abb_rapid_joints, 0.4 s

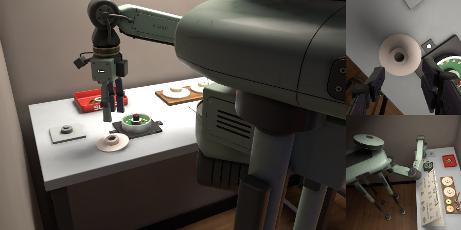R joints 66 107 -63 117 -61 105 29, 596 -18 99, 0 0 -100, 50 -87 0, 50. Torso joints 558. Base. Camera -19 444 446, 59 -68 -43, -75 -66 1
MoveAbsJ [66.1,107.3,-62.8,117.3,-61.5,104.6,29.0], vmax, fine, tool0;
g_MoveTo 50.1;
Set_torso [557.6];
Set_base [0.0,0.0,0.0];

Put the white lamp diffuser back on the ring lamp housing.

MoveAbsJ [66.2,107.7,-64.9,119.2,-61.9,101.7,18.3], vmax, fine, tool0;
Set_base [-0.2,-0.1,0.0];
